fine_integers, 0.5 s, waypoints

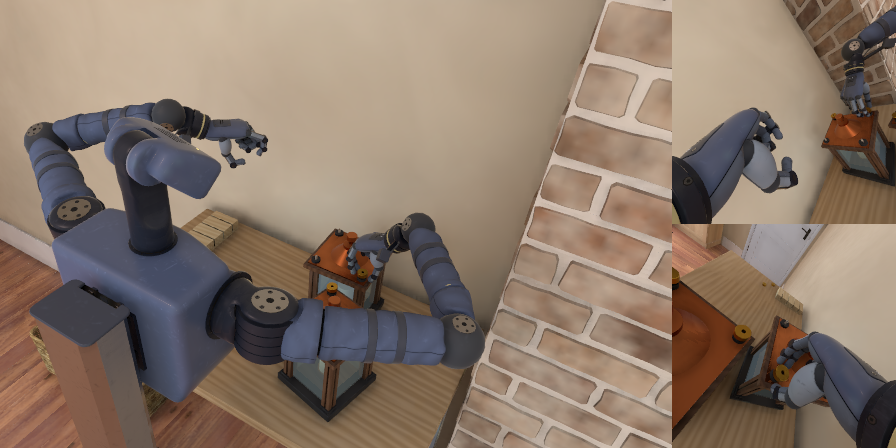R 491 -208 1073, 1 5 -100, 14 99 5, 32, tips 15 23 124, 24 70 125, 6 71 125, -10 41 64, -22 39 58. L 479 115 1282, 33 -34 -88, -62 63 -47, 18, tips 17 -24 106, 17 -70 108, 6 -44 74, -10 -40 66, -21 -39 60. Base. Camera -450 -606 1994, 71 36 -61, 51 -86 7
49126,-20819,107337,2187,31311,782,3215,1498,2342,12395,2389,7038,12536,630,7075,12487,-981,4057,6448,-2153,3895,5784,47887,11522,128189,-10931,26680,-6738,1811,1697,-2393,10596,1684,-7026,10759,650,-4381,7388,-957,-4010,6565,-2149,-3872,5972,0,0,0

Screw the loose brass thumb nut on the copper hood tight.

49186,-20742,107368,-11355,29466,680,3205,1512,2328,12397,2387,7045,12535,632,7082,12484,-983,4062,6580,-2068,3896,5915,47951,11566,128161,-10931,26689,-6741,1804,1702,-2327,10617,1672,-7065,10756,651,-4344,7377,-957,-4010,6572,-2088,-3887,5919,0,1,0
